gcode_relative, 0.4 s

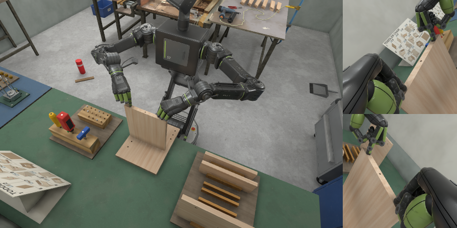R 535 -40 1096, 22 33 -92, 65 65 39, 0, tips 21 44 80, 17 51 125, 6 43 75, -10 40 66, -22 39 60. L 538 131 1098, 22 -32 -92, -67 64 -38, 0, tips 21 -44 81, 17 -48 124, 6 -43 74, -10 -40 66, -22 -39 60. Base. Camera 1029 365 1778, -60 -23 -77, -42 91 6

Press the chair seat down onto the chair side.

T1 G91 G1 X6.8 Y-0.1 Z24.0 A1.8 B-1.8 C0.0 S0.0
T1 M100 (index) 0.1 -2.2 -1.6
T2 G91 G1 X8.2 Y2.1 Z23.6 A-1.0 B-2.0 C0.5 S0.0
T2 M100 (index) -0.4 -0.9 0.0
M100 (base) -0.2 -0.1 0.0
